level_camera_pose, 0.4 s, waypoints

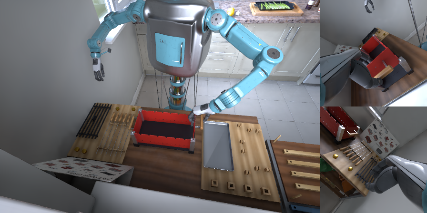R -459 684 872, 0 100 0, -8 0 -100, 26, tips 15 26 124, 22 68 126, 4 67 126. L 152 703 488, -1 100 0, 99 1 -16, 39, tips 14 -20 124, 21 -73 125, 4 -74 125. Base. Camera 921, -6 76 64, 100 8 0
R385671468500600500492500400026t500500500i500500500m500500500 L538676372499600500599501484039t500500500i500500500m500500500 B500500500

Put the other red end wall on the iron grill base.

L538685372499600498599501484024t504467490i499522493m500513495
